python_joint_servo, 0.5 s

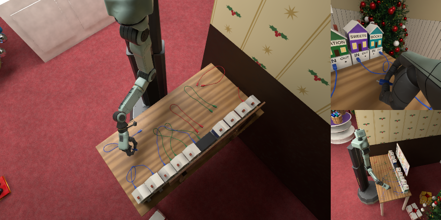R joints 31 -8 96 41 -53 -18, 530 -89 70, 25 44 -86, 94 -33 11, 0, tips 22 42 128, 24 69 131, 8 54 76, -13 51 68. Torso joints 788. Base. Camera 823 172 1485, -38 -3 -92, 1 100 -4
arm.servo_j([0.548, -0.144, 1.678, 0.721, -0.929, -0.316])
arm.gripper.move(0.000)
arm.move_thumb(0.022, 0.042, 0.128)
arm.move_index(0.024, 0.069, 0.131)
arm.move_middle(0.008, 0.054, 0.076)
arm.move_ring(-0.013, 0.051, 0.068)
torso.move(0.788)
base.move(0.000, 0.000, 0.000)

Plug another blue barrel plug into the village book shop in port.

arm.servo_j([0.302, -0.097, 1.613, 0.242, -0.597, 0.355])
arm.move_thumb(0.025, 0.058, 0.120)
arm.move_index(0.028, 0.053, 0.121)
base.move(0.000, 0.000, 0.001)
